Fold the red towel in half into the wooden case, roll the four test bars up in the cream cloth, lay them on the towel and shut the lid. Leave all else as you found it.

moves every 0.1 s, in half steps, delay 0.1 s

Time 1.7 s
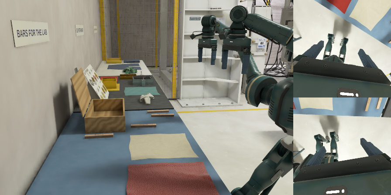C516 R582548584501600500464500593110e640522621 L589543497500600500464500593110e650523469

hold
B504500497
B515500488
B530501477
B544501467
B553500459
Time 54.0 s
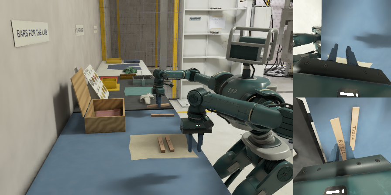C516 R521626635500600500529501404019e583581678 L548616465500600500401500490026e607568419

R498498396500462500500
R499498393500462500500
R499500393500464498500
R497500394500464498500
R497498394498462500500e437486441
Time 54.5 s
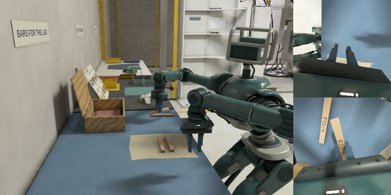C516 R520626606500600501561500420019e566579668 L548616465500600500401500490026e607568419

R499498393498462500500
R500498395500464500500
R498500396500464500500
R497500394498462500500
R497498394498462500500
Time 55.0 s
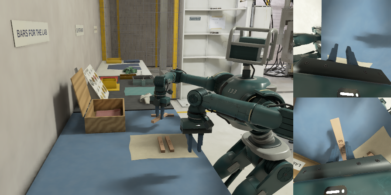C516 R520626580500600501583500444019e549577649 L548616465500600500401500490026e607568419

R498498396500462502500
R499498393500462502500
R499498393500464500500
R498498396498464500500
R498500398498464500500
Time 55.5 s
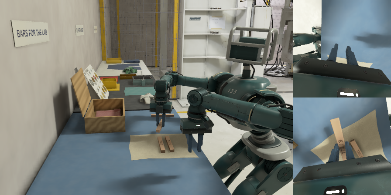C516 R520626548500600501598500480019e539576623 L548616465500600500401500490026e607568419

R500504405500466500500
R499514420500472500500
R498524441498478500500
R497532464498486500500
R498536482
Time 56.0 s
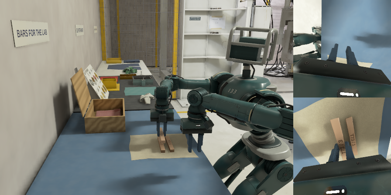C516 R520630526500600500600499507019e537578600 L548616465500600500400500490026e607568419

R499536494500498502500
R500530500500498502510
R500516502500500500507
hold
hold
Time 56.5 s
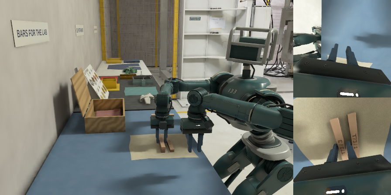C516 R520637525500600500600500508026e537582598 L548616465500600500400500490026e607568419

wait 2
R500478500
R501456504500498500500
R501452514500492500500
R503462530500486500503
R504476552500478500500
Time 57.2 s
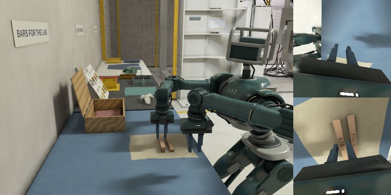C516 R520631526500600500600500510026e537578600 L548616464500600500401500490026e607568419

R505484573500470500500
R505492589500462498500
R507500597501458498500
R508504603502456500500
R508502603502456500504
